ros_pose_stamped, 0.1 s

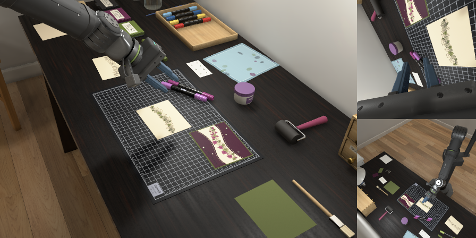R 417 591 114, 57 37 -74, -59 -45 -67, 30. Camera 683 -173 686, -23 72 -65, 95 30 0
pose: {position: {x: 0.4171, y: 0.5912, z: 0.1137}, orientation: {x: -0.831, y: 0.422, z: -0.182, w: 0.314}}
gripper: {position: 0.0298}

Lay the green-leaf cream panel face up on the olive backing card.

pose: {position: {x: 0.4308, y: 0.6003, z: 0.0796}, orientation: {x: -0.798, y: 0.477, z: -0.187, w: 0.316}}
